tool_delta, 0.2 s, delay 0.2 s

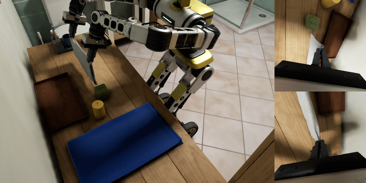R -370 612 1008, -33 92 -20, -79 -38 -48, 6. L -232 610 786, -34 92 -20, -79 -39 -47, 5. Base. Camera 794, -1 73 69, 100 1 0

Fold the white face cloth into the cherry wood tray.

R545577519470499501499 L545580523473499502495
